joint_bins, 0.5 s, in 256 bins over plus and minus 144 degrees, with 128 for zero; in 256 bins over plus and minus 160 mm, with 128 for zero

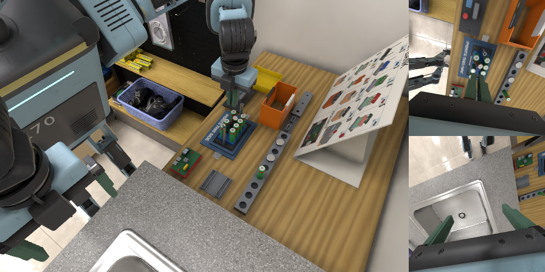R joints 137 26 -86 93 -67 103 -109, 461 -101 329, 0 0 -100, 0 100 0, 110. L joints -28 108 52 121 100 -84 -37, 400 369 155, 0 -1 -100, 99 15 0, 5. Torso joints 441. Base. Camera 701 -58 692, -42 42 -80, 76 65 -6

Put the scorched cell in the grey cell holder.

128 128 128 128 128 128 128 255 124 134 125 120 134 128 164 55 128 128 128 128
